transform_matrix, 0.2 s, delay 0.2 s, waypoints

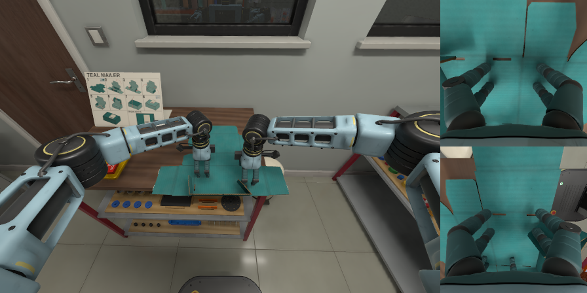R 476 -101 794, 6 0 -100, -100 0 -6, 69, tips 19 -43 131, 19 43 131, -19 41 131, -19 -43 131. L 528 68 765, 0 0 -100, 100 0 0, 70, tips 19 43 129, 19 -43 129, -19 -43 129, -19 43 129. Base. Head 0 46. Camera 131 0 1293, 70 0 -72, 0 -100 0
right matrix: -0.003 -0.998 0.055 0.476 -1.000 0.003 -0.003 -0.101 0.003 -0.055 -0.998 0.794; gripper: 0.069; thumb: 0.019 -0.043 0.131; index: 0.019 0.043 0.131; middle: -0.019 0.041 0.131; ring: -0.019 -0.043 0.131
left matrix: 0.004 1.000 0.000 0.528 1.000 -0.004 0.001 0.068 0.001 0.000 -1.000 0.765; gripper: 0.070; thumb: 0.019 0.043 0.129; index: 0.019 -0.043 0.129; middle: -0.019 -0.043 0.129; ring: -0.019 0.043 0.129
base: 0.000 0.000 0.000
head: 0.002 0.801

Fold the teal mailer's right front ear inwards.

right matrix: -0.008 -0.998 0.062 0.462 -1.000 0.008 -0.002 -0.078 0.002 -0.062 -0.998 0.789; thumb: 0.019 -0.043 0.132; index: 0.019 0.044 0.131
left matrix: 0.001 1.000 0.001 0.529 1.000 -0.001 0.003 0.069 0.003 0.001 -1.000 0.757; thumb: 0.019 0.045 0.130; index: 0.019 -0.042 0.130; middle: -0.019 -0.041 0.129; ring: -0.019 0.045 0.130
base: 0.000 0.000 0.001
